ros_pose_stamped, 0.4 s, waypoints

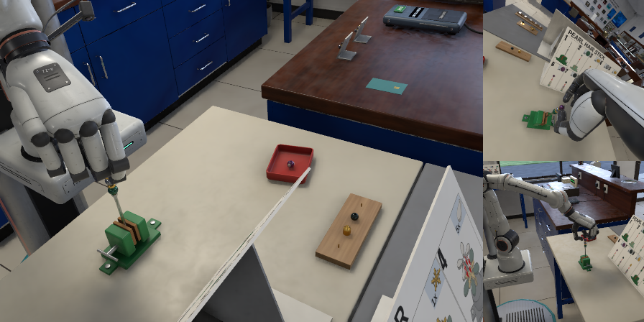R 500 -161 167, 4 -1 -100, 97 -25 4, 11, tips 24 44 155, 25 90 156, 9 62 105, -14 57 94, -30 55 85. Camera 992 -451 579, -49 62 -61, 82 57 -8
pose: {position: {x: 0.5000, y: -0.1611, z: 0.1674}, orientation: {x: 0.791, y: 0.612, z: 0.012, w: 0.015}}
gripper: {position: 0.0106}
thumb: {thumb_x: 0.0239, thumb_y: 0.0438, thumb_z: 0.1548}
index: {index_x: 0.0251, index_y: 0.0898, index_z: 0.1563}
middle: {middle_x: 0.0087, middle_y: 0.0617, middle_z: 0.1054}
ring: {ring_x: -0.0139, ring_y: 0.0569, ring_z: 0.0937}
little: {little_x: -0.0299, little_y: 0.0554, little_z: 0.0848}

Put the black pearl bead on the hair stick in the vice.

pose: {position: {x: 0.5015, y: -0.1601, z: 0.2026}, orientation: {x: 0.791, y: 0.612, z: 0.012, w: 0.015}}
gripper: {position: 0.0108}
thumb: {thumb_x: 0.0240, thumb_y: 0.0435, thumb_z: 0.1547}
index: {index_x: 0.0250, index_y: 0.0894, index_z: 0.1562}
middle: {middle_x: 0.0086, middle_y: 0.0619, middle_z: 0.1057}
ring: {ring_x: -0.0140, ring_y: 0.0568, ring_z: 0.0931}
little: {little_x: -0.0296, little_y: 0.0554, little_z: 0.0850}
